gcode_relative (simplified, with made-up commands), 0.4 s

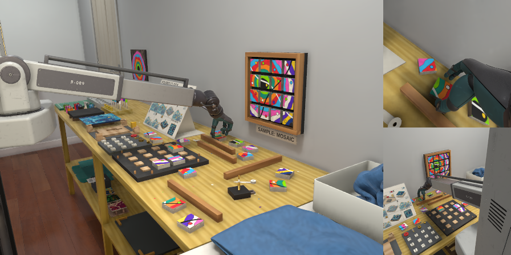R 850 266 831, -10 20 -97, 90 43 0, 60, tips 16 9 122, 24 82 123, 6 85 123, -9 32 78, -18 32 70. Base. Camera 375 -1196 1289, 22 94 -26, 97 -23 -4

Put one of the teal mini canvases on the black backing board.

G91 G1 X-0.1 Y0.6 Z-9.9 A0.0 B0.0 C0.0 S46.9
M100 (thumb) -0.5 4.5 0.1
M100 (index) 0.0 -6.8 0.0
M100 (middle) 0.0 -6.3 0.1
